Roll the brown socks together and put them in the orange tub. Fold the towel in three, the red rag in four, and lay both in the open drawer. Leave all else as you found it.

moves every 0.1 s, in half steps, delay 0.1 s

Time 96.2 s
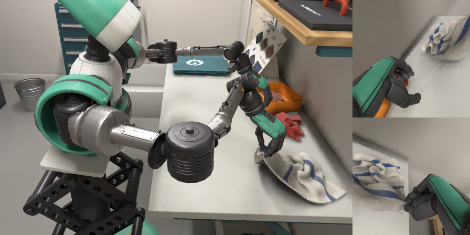C531 R570637436501600500591499460001t516532624i521548625m503548626r487547622l472549609e507593371 L577640509500600500407500538045t515484624i521423625m504423625r488423621l472420609e491612572

R451446477500470502500e460474445
R455460473500470500500
R455472471502470500500
R457482469502468502500
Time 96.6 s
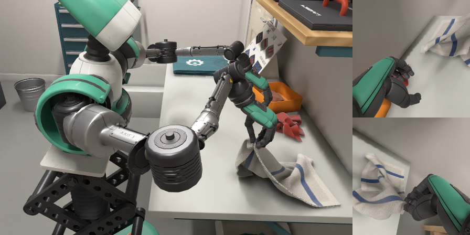C531 R560627431501600500598499479001t516532624i521548625m503547626r487547622l472549609e499589360 L577641509500600500407500537045t515484624i521423625m504423625r488423621l472420609e491612572

R461488471500470502500
R475494481500480500500
R490498492500492500500
hold
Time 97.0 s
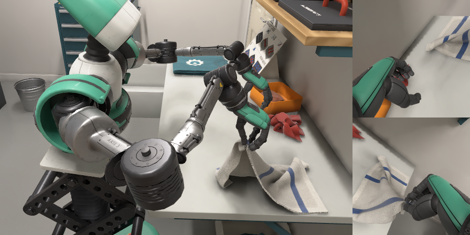C531 R554624426501600500600499497001t517532624i521548625m503547626r487547622l472549609e490590351 L577641509500600500407500538045t515484624i521423625m504423625r488423621l472420609e491612572

hold
hold
R500498500
hold
